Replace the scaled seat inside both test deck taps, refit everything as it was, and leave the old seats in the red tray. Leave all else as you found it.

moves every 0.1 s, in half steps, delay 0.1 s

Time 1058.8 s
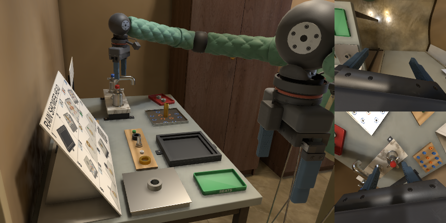C522 R452576533500600500475500403060e546545614 L547562340500600500510500400110e650537274

R567456521
R561460518
R549464515
R535472510
R520478507
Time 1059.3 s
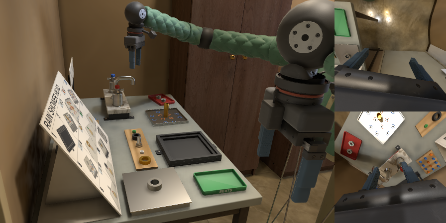C522 R467565537499600500475500403060e554541623 L547562340500600500510500400110e650537274

R510486505
hold
hold
hold
hold
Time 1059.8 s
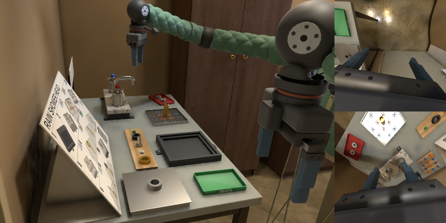C522 R469563538500600500475500403060e556541624 L547562340500600500510500400110e650537274

hold
hold
hold
hold
hold
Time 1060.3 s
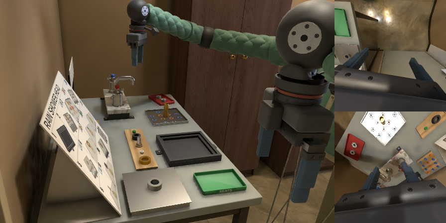C522 R469563538500600500475500403060e556541624 L547562340500600500510500400110e650537274

done
